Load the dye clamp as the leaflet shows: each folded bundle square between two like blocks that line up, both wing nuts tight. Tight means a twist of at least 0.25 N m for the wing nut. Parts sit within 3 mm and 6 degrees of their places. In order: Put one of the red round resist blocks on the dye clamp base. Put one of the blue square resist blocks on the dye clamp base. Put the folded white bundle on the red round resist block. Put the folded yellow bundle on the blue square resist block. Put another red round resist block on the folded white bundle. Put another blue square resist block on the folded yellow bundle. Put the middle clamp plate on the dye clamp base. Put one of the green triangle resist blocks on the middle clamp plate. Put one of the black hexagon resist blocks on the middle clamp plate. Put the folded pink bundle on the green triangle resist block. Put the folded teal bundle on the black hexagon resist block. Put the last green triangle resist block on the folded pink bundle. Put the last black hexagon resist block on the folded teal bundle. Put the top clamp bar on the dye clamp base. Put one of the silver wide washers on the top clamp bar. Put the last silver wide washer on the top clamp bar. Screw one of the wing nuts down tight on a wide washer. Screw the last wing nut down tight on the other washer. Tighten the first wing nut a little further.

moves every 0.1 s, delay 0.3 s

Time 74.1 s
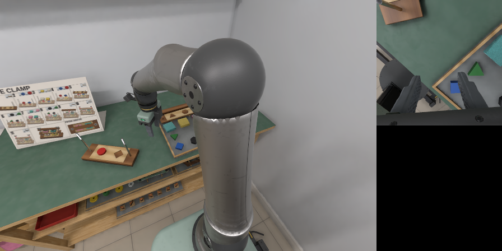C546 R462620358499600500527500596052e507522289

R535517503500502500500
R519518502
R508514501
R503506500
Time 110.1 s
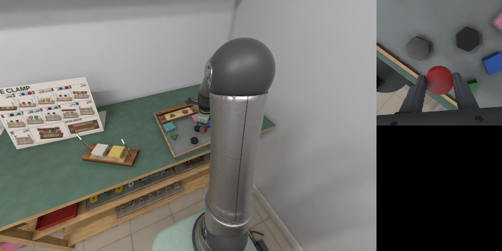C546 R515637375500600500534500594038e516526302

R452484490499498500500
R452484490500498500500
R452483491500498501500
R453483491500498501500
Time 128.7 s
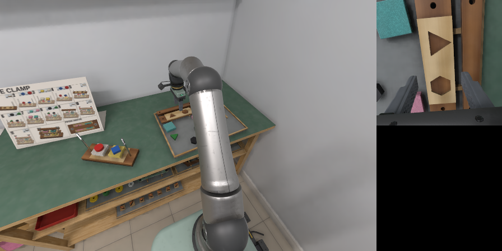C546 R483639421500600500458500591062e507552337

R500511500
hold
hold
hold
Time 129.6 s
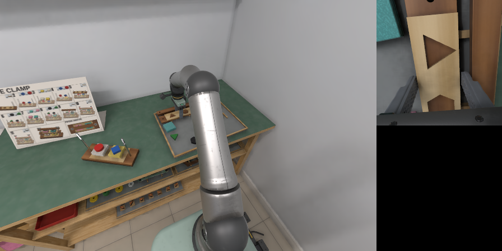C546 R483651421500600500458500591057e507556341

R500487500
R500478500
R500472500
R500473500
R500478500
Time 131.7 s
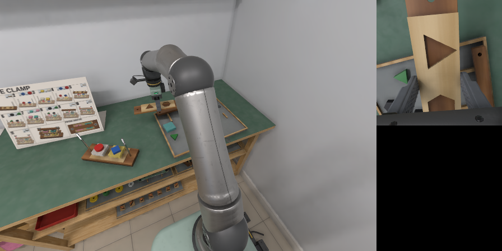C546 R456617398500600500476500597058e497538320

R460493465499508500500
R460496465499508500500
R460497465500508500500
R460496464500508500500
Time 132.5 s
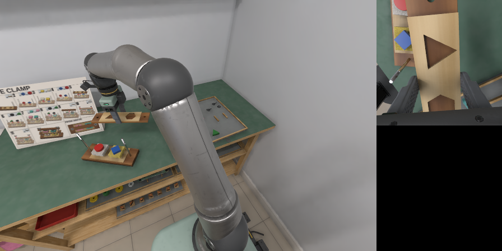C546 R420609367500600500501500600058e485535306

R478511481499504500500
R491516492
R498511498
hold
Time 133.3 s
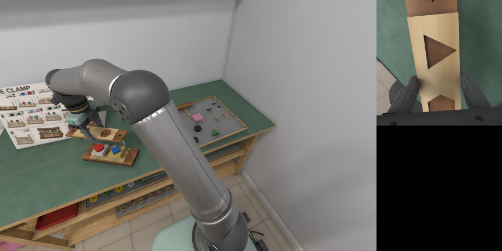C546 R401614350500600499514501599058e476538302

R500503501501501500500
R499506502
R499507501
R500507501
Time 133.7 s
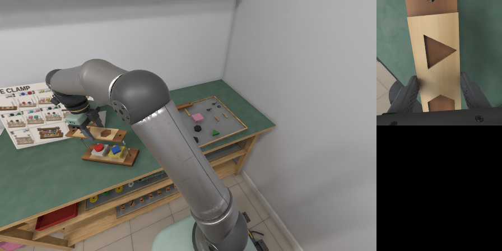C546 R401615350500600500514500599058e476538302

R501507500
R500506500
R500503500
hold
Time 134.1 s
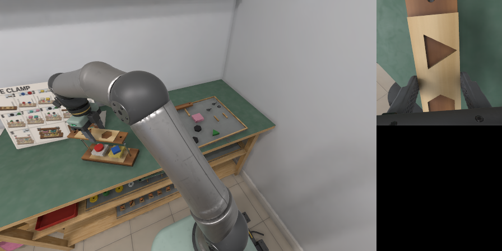C546 R401618350500600500515500599058e475538303

hold
R500508500
R500517500
R500521500
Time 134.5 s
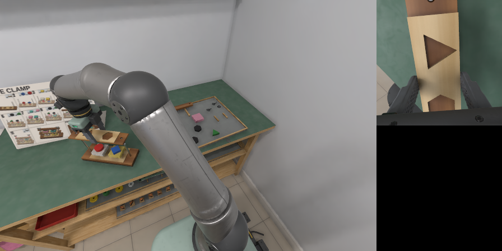C546 R401619350500600500515500599058e475538303

R500521500
R500521500
R500522500
R500520500
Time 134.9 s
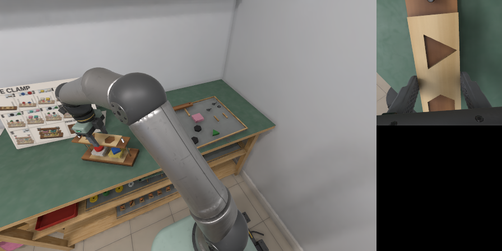C546 R401625350500600500515500599058e474540304

R500518500
R500514500
R500510500
R500505500
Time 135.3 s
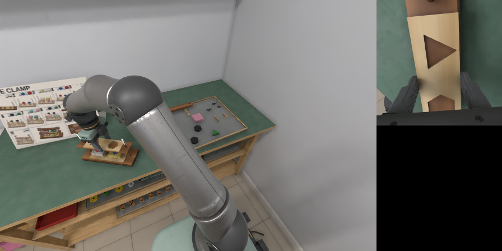C546 R401636350500600500515500599058e472542305

hold
hold
R500500500500500500514
R500500500500500500512
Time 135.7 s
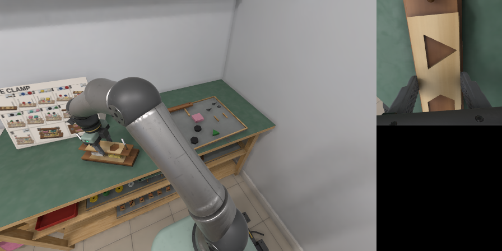C546 R401640350500600500515500599058e470543306

hold
hold
R500494500
R500483500
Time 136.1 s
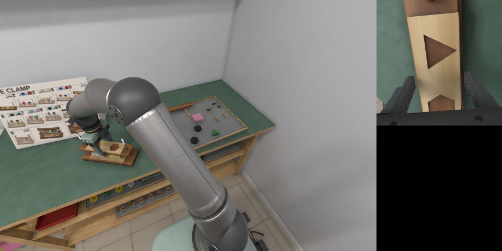C546 R401640350500600500515500599070e470543306

R500470500
R501459500
R506454502500502500500
R516456505500504500500
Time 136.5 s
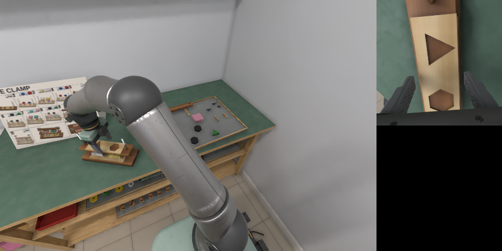C546 R401634350500600500515500599070e471542306

R529467510499507500500
R541482514499511500500
R547494516500512500500
R548499516500512499500
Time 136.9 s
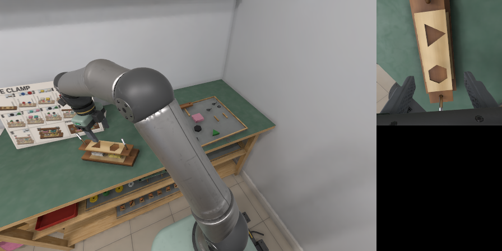C546 R406615352499600500519500598070e477537302

R549502516500513499500
R549505517500513500500
R548508516500512500500
R548511516500512500500
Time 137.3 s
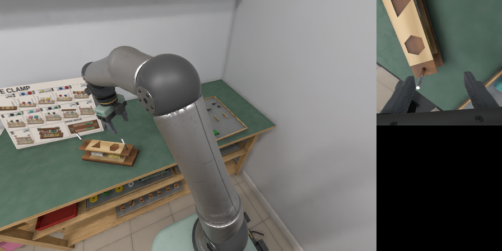C546 R427612359500600500537500593070e489530299

R547513516500512500500
R547515516500512500500
R546517515500512499500
R545517515500512499500
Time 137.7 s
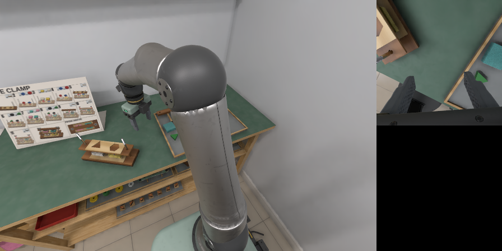C546 R449617366499600500554500584070e498527297

R544518515500511500500
R542518514500510500500
R533517511500508500500
R518518506500505499500
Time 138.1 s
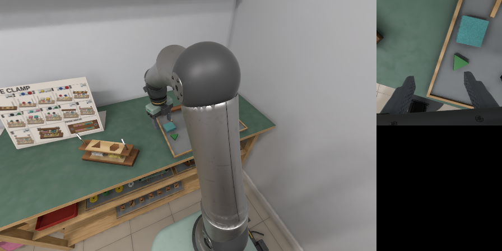C546 R469624372500600500569500573070e503526298

R507514503
R502506501
hold
hold
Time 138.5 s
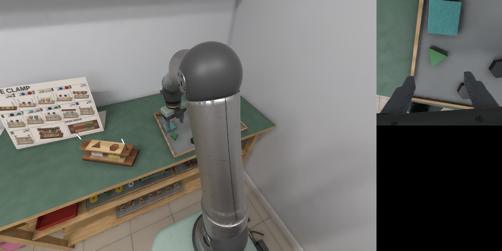C546 R481632376500600500576500565070e505527302

hold
R497512501500500500482
R496525503e490507512
R495534504e487511517
R496537504
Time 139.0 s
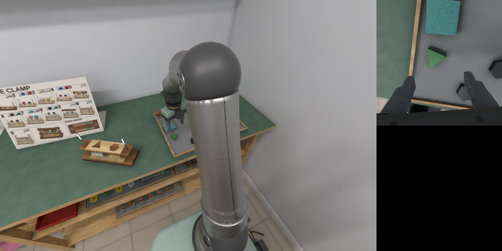C546 R481633376500600500576500565070e504527303

R498533502
R499523500
R500511500
R500504501
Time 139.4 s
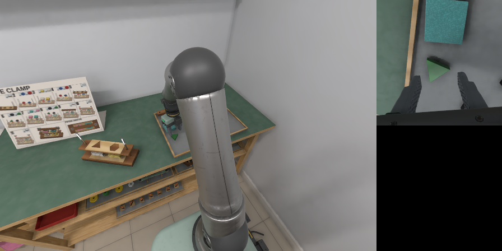C546 R479647378500600500576500565052e500532310

R500500500
hold
R500499500500500500476
hold
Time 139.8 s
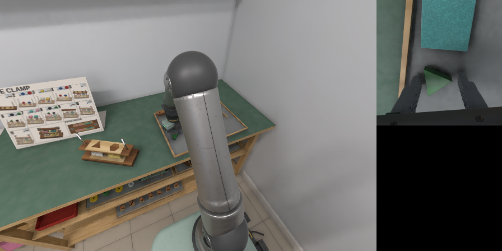C546 R479653378500600500576500565052e498534313

R500500500
hold
R500499500
R500491500
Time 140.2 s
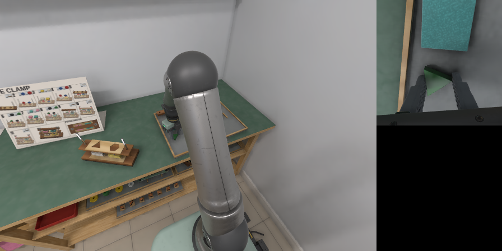C546 R479653378500600500576500565036e498534313

R500482500
R500475500
R500472500
R500476500
R500483500
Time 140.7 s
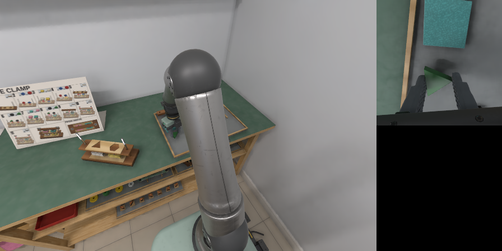C546 R479647378500600500576500565036e499533311

R500492500
hold
R500500500
hold
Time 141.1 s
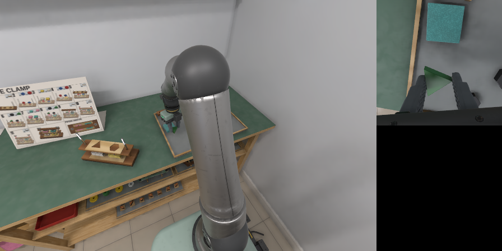C546 R479638378500600500576500565036e501530306

R498499500
R490494497500498500500
R481487494500495500500
R470479491500493500500
R462474489500491500500
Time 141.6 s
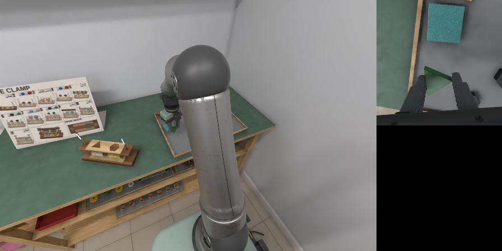C546 R479638378500600500576500565036e501529306

R458472488500490500500
R457471488500490501500
R456473487500490501500
R455476487500490500500
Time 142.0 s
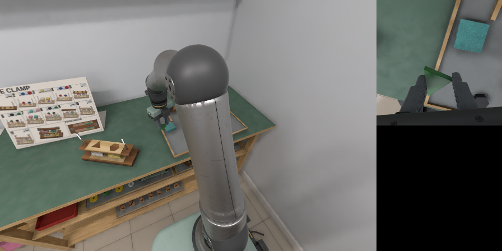C546 R464627374500600500567500574036e500528302

R453480487500489500500
R452483486500489500500
R451487485500489500500
R449492485500488500500
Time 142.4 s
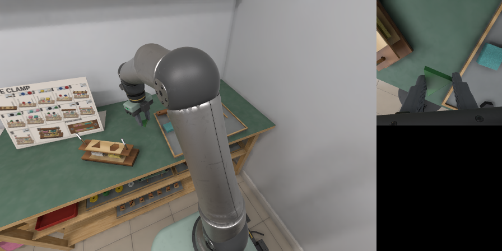C546 R444616368500600500555500584036e496528299

R449496486500488500500
R448498486500489501500
R449500486500489501500
R450503485500488500500
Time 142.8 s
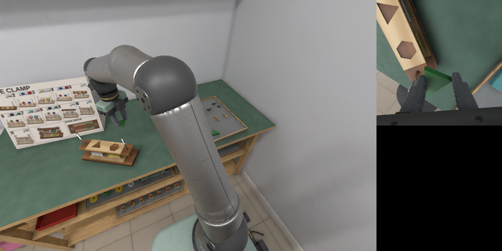C546 R421611362500600500538500592036e487532301

R455513487500489500500
R463524489500492501500
R477533494500495501500
R490538498
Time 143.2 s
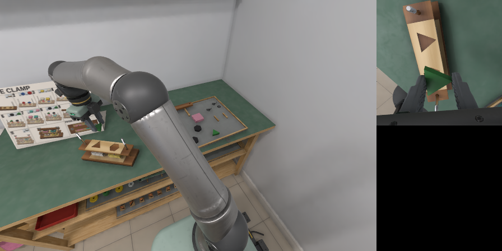C546 R399612355500600500522500598036e475540305

R497534500
R500524500
R500512500
hold
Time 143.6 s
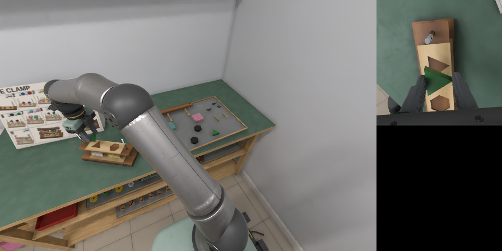C546 R390627353500600500515500599036e466547307

hold
hold
R500507500500499500500
R500513500
R500514500
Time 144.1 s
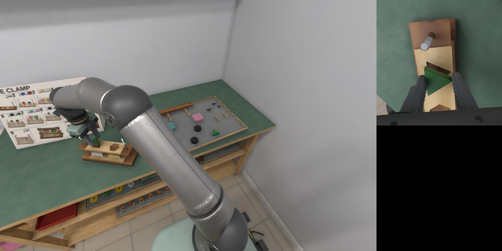C546 R390631353500600500515500599036e465548308

R500510500
hold
R500501500
hold
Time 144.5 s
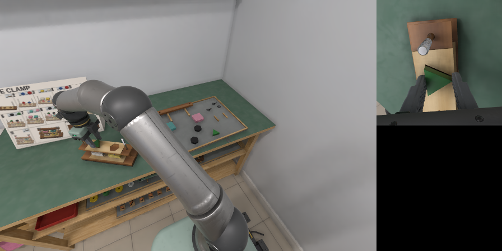C546 R390636353500600500515500599036e464549309

hold
R500500500500500500515
R500500500500500500513
hold
hold
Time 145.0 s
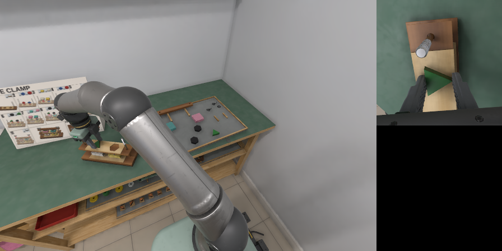C546 R390637353500600500515500599041e464550309

R500494500
R500482500
R501467500
R503455500
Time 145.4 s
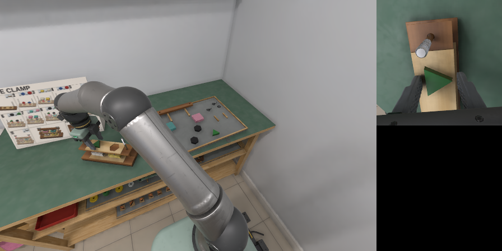C546 R390637353500600500515500599049e464550309

R512455501
R528463504500501500500
R542476507500502500500
R550489508500502500500e532475487
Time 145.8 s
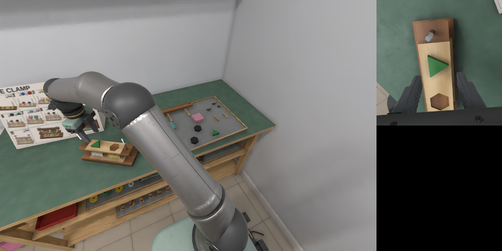C546 R391620353499600500515500599049e467546307

R553498508500502499500
R554500507500502499500
R554501508500503500500
R554502508500503500500
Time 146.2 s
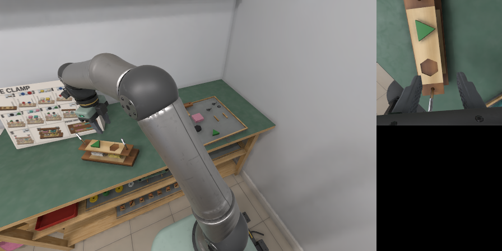C546 R410612356499600500517500599049e479536303

R554504508500502499500
R553505508500502499500
R553507508499502500500
R553509508499502500500
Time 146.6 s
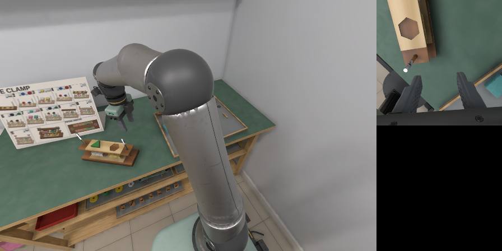C546 R435613359499600501521499598049e493528297

R552511508500503499500
R552512508
R552513508500502500500
R552514507500503500500
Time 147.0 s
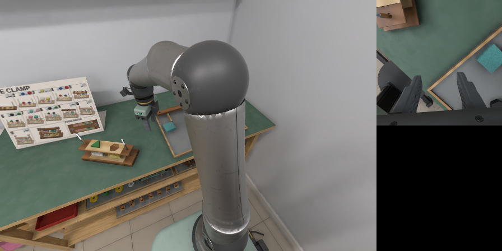C546 R459616363499600500524500597049e503524292

R552513507
R552513508500502499500
R551513508
R549513507500502500500
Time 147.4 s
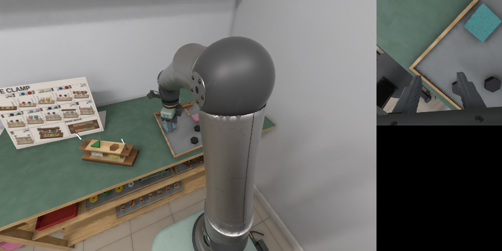C546 R482622366499600500528500596049e509523290

R539515506500502500500
R522517503
R509514501
hold
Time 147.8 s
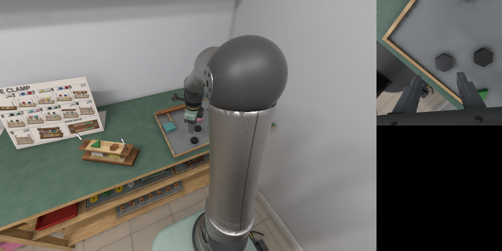C546 R504628369499600500531500595049e514523292

hold
R500500500
hold
R500500500500501500500
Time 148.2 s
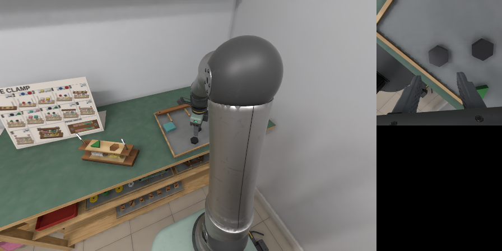C546 R508633369500600500531500595049e514523295

R499501500500501500503
R497511501
R494523502
R493533502
R494537501
